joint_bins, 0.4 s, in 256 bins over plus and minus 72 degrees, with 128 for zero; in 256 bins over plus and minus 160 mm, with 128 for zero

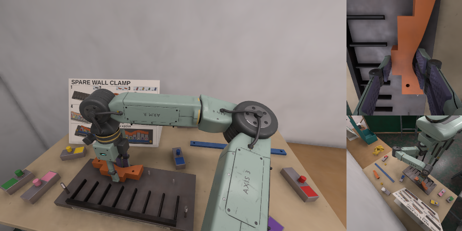R joints 15 108 -75 120 -66 93 10, 479 299 62, -1 0 -100, 99 14 -1, 41. Torso joints 579. Base. Camera 241 28 480, 80 27 -54, 32 -95 0

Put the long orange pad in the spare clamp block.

128 127 126 129 126 127 128 68 128 128 128 128
